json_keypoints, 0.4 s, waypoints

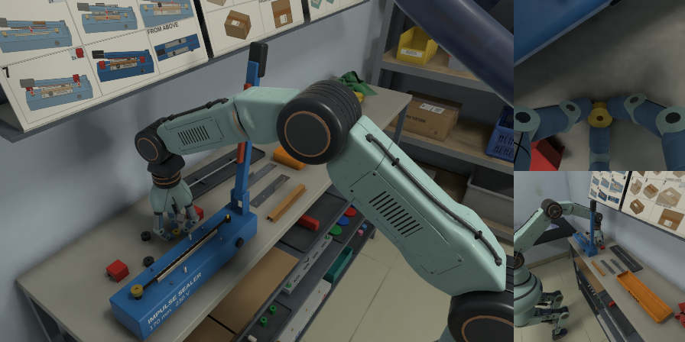R 587 53 854, 0 -3 -100, 87 48 -2, 16, tips 0 -16 146, 14 8 146, -14 8 146. Base. Camera 51 494 1489, 47 -68 -57, -82 -58 1
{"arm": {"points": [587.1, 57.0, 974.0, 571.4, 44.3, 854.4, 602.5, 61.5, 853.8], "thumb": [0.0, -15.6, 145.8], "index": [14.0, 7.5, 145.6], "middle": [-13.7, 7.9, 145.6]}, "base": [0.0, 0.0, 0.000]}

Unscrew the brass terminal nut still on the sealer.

{"arm": {"points": [587.8, 57.5, 973.8, 564.8, 40.7, 854.3, 610.1, 65.9, 853.3], "thumb": [0.0, -26.2, 146.0], "index": [22.7, 12.8, 145.5], "middle": [-22.2, 13.2, 145.8]}, "base": [-0.4, 0.1, 0.001]}
